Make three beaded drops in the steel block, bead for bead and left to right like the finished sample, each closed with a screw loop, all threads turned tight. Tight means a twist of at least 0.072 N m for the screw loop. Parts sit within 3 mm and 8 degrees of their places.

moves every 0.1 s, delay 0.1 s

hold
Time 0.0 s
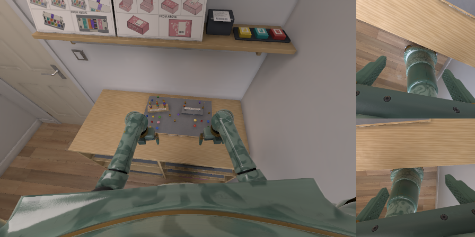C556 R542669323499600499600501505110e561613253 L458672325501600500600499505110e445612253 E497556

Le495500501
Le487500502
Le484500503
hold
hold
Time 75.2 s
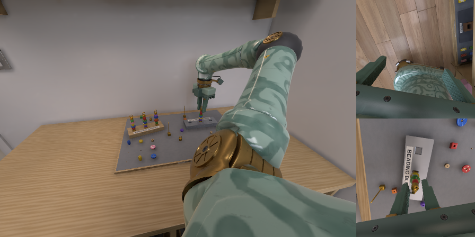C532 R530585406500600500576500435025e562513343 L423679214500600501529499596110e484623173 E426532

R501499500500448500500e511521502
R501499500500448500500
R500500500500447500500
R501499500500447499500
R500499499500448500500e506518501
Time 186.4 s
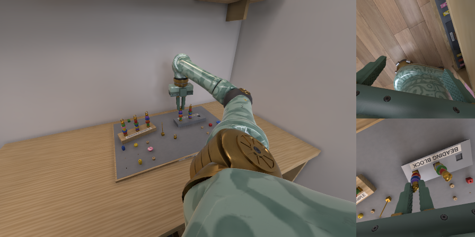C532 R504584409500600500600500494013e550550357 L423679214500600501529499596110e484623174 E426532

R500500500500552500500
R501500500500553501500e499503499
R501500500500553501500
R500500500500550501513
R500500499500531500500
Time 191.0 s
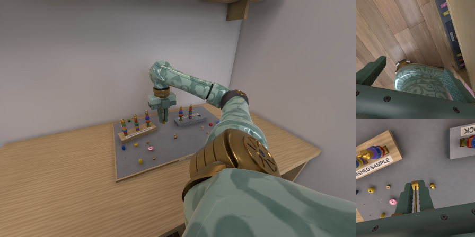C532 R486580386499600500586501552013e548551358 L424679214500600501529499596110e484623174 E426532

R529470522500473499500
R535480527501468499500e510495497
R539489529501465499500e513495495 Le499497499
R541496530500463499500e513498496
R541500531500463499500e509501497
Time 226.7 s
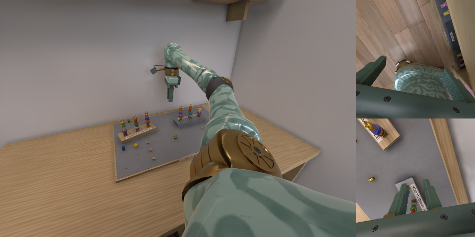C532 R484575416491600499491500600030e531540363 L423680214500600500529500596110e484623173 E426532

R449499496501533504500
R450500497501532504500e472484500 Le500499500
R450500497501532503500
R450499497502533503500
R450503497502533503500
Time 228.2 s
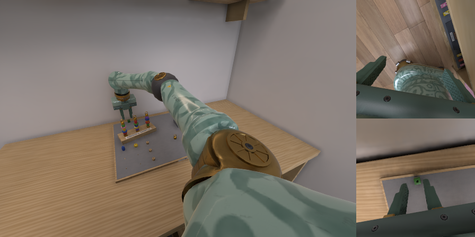C532 R431600414492598517589500545030e490537357 L423680214500600501529499596110e483623174 E426532

hold
hold
R501502502
R502507504
R501513503
R501516501
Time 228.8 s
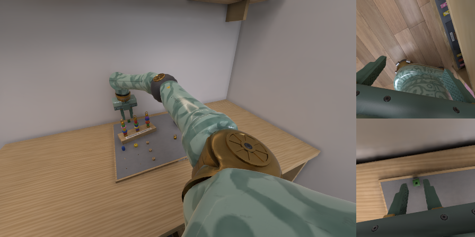C532 R431603415492598517589500545030e488539357 L423680214500600501529499596110e483623173 E426532

R500513500
R500508500
R500504500
hold
hold
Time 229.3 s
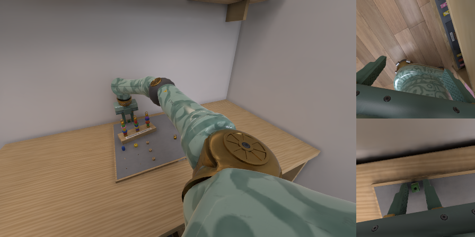C532 R431607415491598517589500545030e487540357 L423680214500600501529499596110e483623174 E426532

R501501500500500500470
hold
hold
hold
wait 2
R500486500
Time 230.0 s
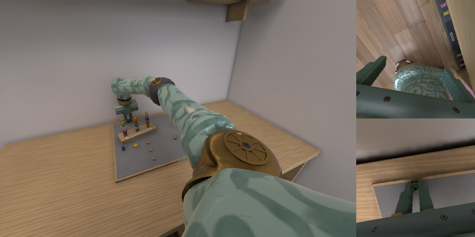C532 R431607415491598517589500545013e488540357 L423680214500600501529499596110e483623174 E426532

R500469500
R503456499
R506451499
R515452500
R524456501500501500500
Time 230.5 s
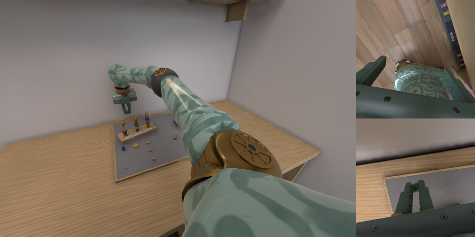C532 R433587415491598517589500545013e493530357 L423680214500600501529499596110e483623174 E426532

R536465503
R545476503500501499500
R550488504500501499500
R552496504500501500500
R553499503500501500500
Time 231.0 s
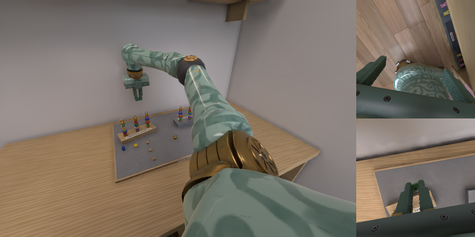C532 R458573417491598518590500544013e519528362 L423680214500600501529499596110e483623174 E426532

R552500503500502499500
R552501503
R552501503
R554501503499501499500
R553500504500502499500
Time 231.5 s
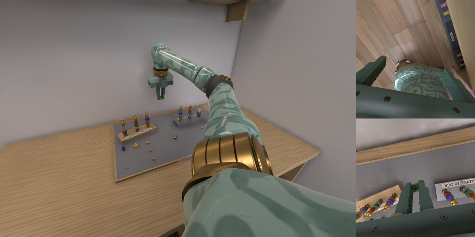C532 R483573418491598518591501542013e538547361 L423680214500600501529499596110e483623173 E426532

R553500504500502499500
R553501503e518521492
R553501503500501499500e522512491
R553501503e522507491
R551502503500501499500e522505490
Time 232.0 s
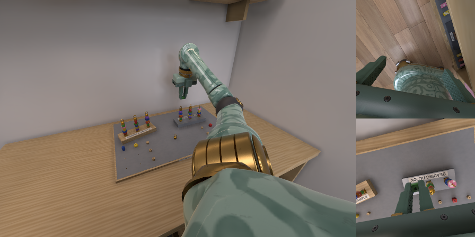C532 R512574419491598518591501540013e549559356 L423680214500600501529499596110e483623173 E426532

R547505503500502499500e522502490
R534513502e517506491
R519518501e511508493
R508513500
hold
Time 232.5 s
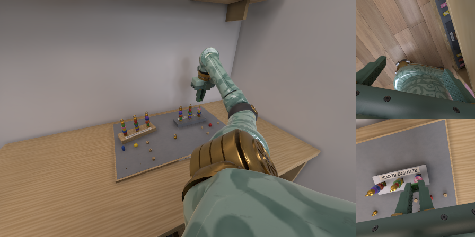C532 R530580420492598518592500539013e557562352 L423680214500600501529499596110e483623173 E426532

hold
hold
R500507499499499500500
R500513499e505503496
R500511500500499500500e506503495
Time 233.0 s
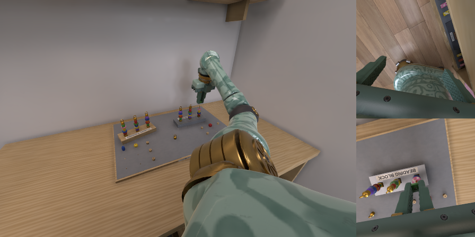C532 R530582420492598517592500540013e557563351 L423680214500600501529499596110e483623173 E426532

R500507501
R500505500
R500504500
R500506500
R500508499
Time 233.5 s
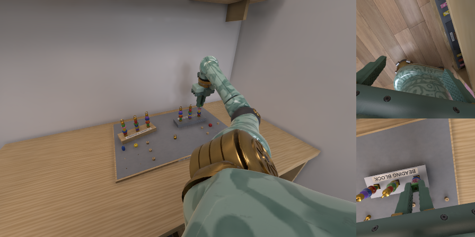C532 R530586420492598517592500540013e558564351 L423680214500600501529499596110e483623173 E426532

R501507499
R501505500
R500503500
hold
hold
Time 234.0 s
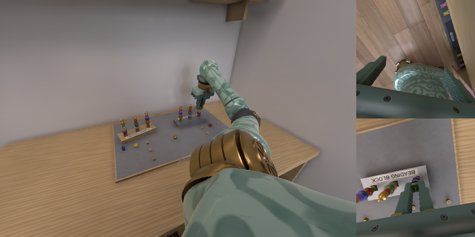C532 R530589420492598517592500540013e558566350 L423680214500600501529499596110e483623174 E426532

hold
R501500500500500500513
hold
hold
hold
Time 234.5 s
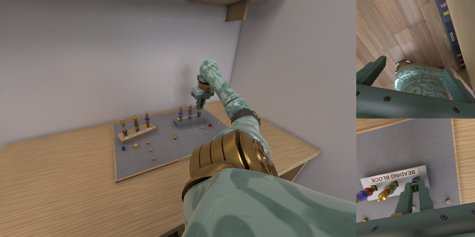C532 R530589420492598517592500540024e558566350 L423680214500600501529499596110e483623174 E426532

hold
hold
R499491498499498500500
R497476495498495499500
R491467487497486498500
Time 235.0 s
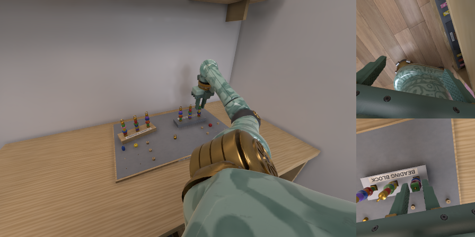C532 R530584419492598516590500543026e558563351 L423680214500600500529499596110e483623173 E426532

R482467476497471497500e505475503
R475475468497460497504e508478500
R472487463497455496500e507485499
R472496462497453496500
R472500462498452496500
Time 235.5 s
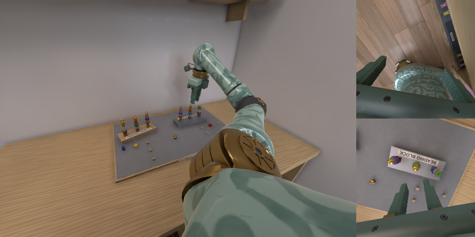C532 R517573403492600504538499592030e561553351 L423680214500600501529499596110e483623173 E426532

R472502462499452496500
R472504462499452495500e499494502
R473511464500454495500e498497502
R474522465500455496500
R478534472500462497500
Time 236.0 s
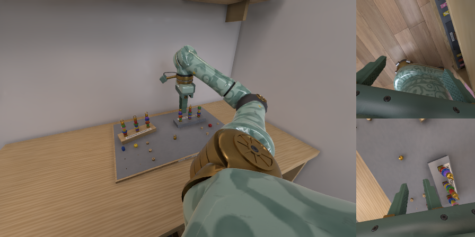C532 R503578385499600500461499592030e559554352 L423680214500600500529499596110e483623174 E426532

R485543480500473499500e500522496
R492543488500485501500
R496537495500494501500
R498526498
R500511499
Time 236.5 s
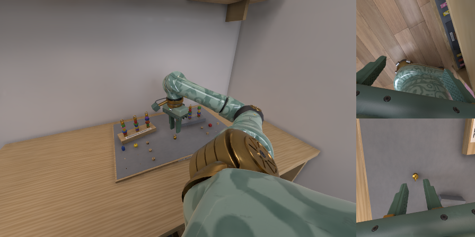C532 R497599377500600500431500573030e560564349 L423680214500600500529499596110e483623173 E426532

hold
hold
hold
R500510500
R500519500
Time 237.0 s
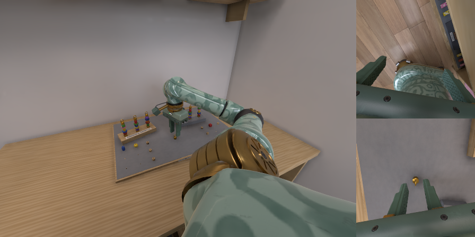C532 R497601377500600500431500573030e560566349 L423680214500600501529499596110e483623173 E426532

R500518500500499500500
R500512500
R501506500
hold
hold
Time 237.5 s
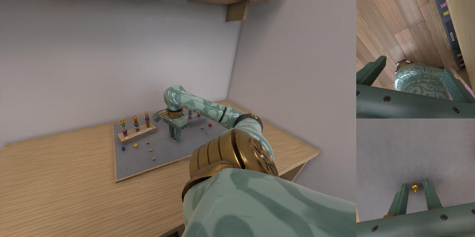C532 R497608378500600500431500572030e560569348 L423680214500600501529499596110e483623174 E426532

R500501500500500500470
hold
hold
hold
hold
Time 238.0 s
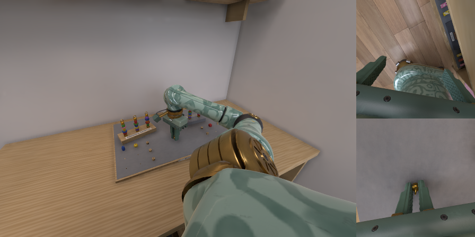C532 R497608377500600500431500572012e560569348 L423680214500600501529499596110e483623174 E426532

hold
R501485500
R501469500
R503457502500496500500
R506452507500491500500
R512455516500480499500
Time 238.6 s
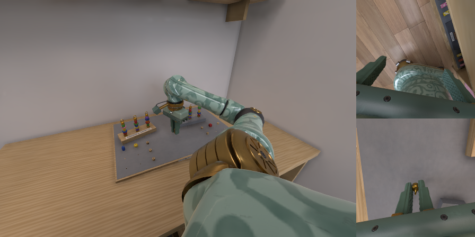C532 R498593378499600500428499569012e560560351 L423680214500600501529499596110e483623174 E426532

R519462524500469499500e499479505
R524473530500461499500e502484502
R527484534500456499500e502489502
R528492536501454499500e500494501
R528497536501454500500e499498502
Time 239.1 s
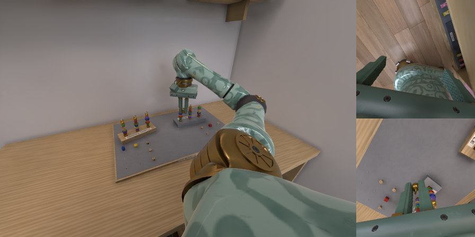C532 R511577395500600499400500500012e560552352 L423680214500600501529499596110e483623173 E426532

R528499536501454500500e495500503
R529500536501454499500e491500505
R529500536501454499500e487499507
R527501534501456500500e485500507
R522506527501464499500
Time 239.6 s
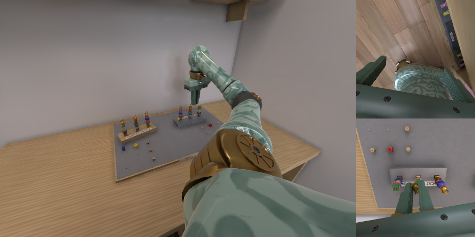C532 R525577413499600499429499429012e554551355 L423680214500600501529499596110e483623173 E426532

R516510519502475499500
R509507511501487499500
hold
R501500500501499500500
hold
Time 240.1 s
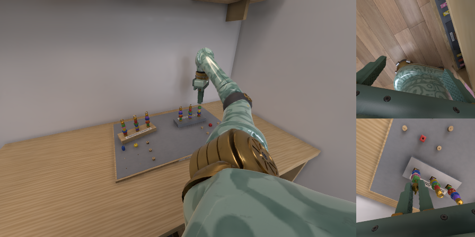C532 R531580420500600500455500411012e551553356 L423680214500600501529499596110e484623173 E426532

R500500500500500500500
R500500500
R500500499
R501506500
R501511500
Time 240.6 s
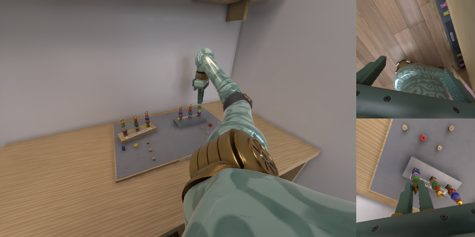C532 R531581420500600500455500411012e551554356 L423680214500600501529499596110e483623174 E426532

R500510500
R500506499
R501505499
R501504500
R500502500
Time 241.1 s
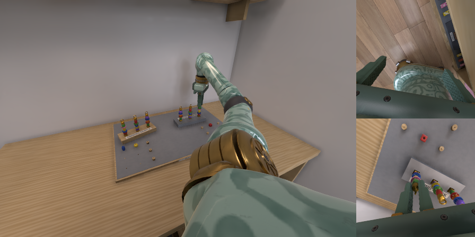C532 R531585420500600500455500410012e551556356 L423680214500600501529499596110e483623174 E426532

hold
hold
R501502500500523500500
R500502500500546501500
R500502500500554501500
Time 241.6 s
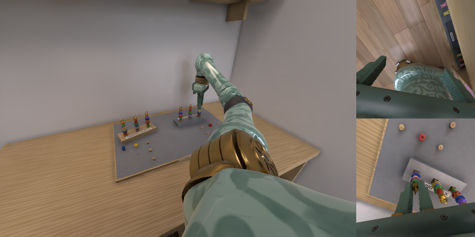C532 R531585420500600500428500430012e552555356 L423680214500600501529499596110e483623174 E426532

R500502499500555501500
R500502499499554500500
R500502500499554501500
R500503500500555501500
R500502500500554500500
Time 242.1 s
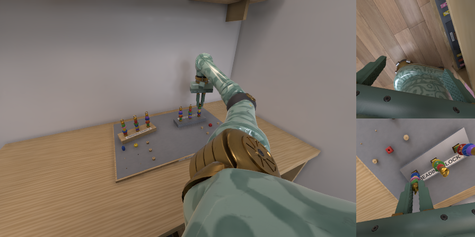C532 R530585420500600501403500526012e554552355 L423680214500600501529499596110e483623174 E426532

R500502500499554501500
R500502500499555501500e499500500
R500502500500555500500
R500502500500554500500
R500502500500555501500e500500500
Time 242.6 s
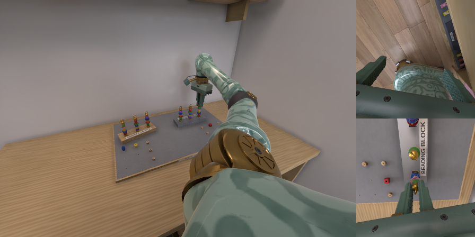C532 R530585420500600500463500593012e554551355 L423680214500600501529499596110e483623174 E426532

R501502500499555501500
R500502500499554501500e498502500
R500502500500554500500
R500502500500555500500e500502499
R501502500500555501500
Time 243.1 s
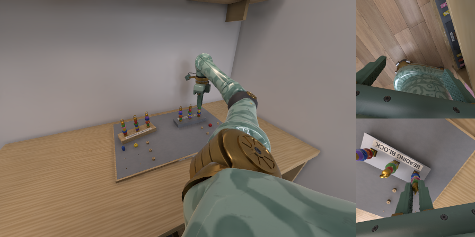C532 R530585420501600500561499579012e554552355 L423680214500600501529499596110e483623174 E426532

R501502500499554501500e500499500
R501502500499554501500
R500502500500555500500e499501500
R500502499500555500500
R500502500500554501500e500501500
